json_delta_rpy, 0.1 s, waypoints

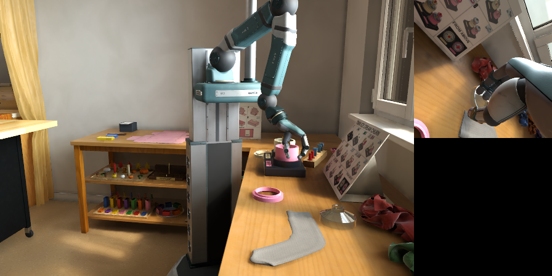R 362 196 925, 27 -16 -95, 57 82 2, 26, tips 15 26 125, 21 68 126, 4 67 125. Base. Camera 1448 -402 1224, -96 23 -19, 23 97 -1

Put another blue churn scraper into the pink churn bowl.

{"arm": {"position": {"x": 0.1, "y": 0.0, "z": -0.1}, "grip": 0.28, "thumb": {"thumb_x": -0.1, "thumb_y": 0.1, "thumb_z": 0.0}, "index": {"index_x": 0.9, "index_y": 0.5, "index_z": 0.0}, "middle": {"middle_x": 0.1, "middle_y": 0.9, "middle_z": 0.1}}, "base": {"forward": 17.5, "left": 1.9, "turn_left": 12.3}}
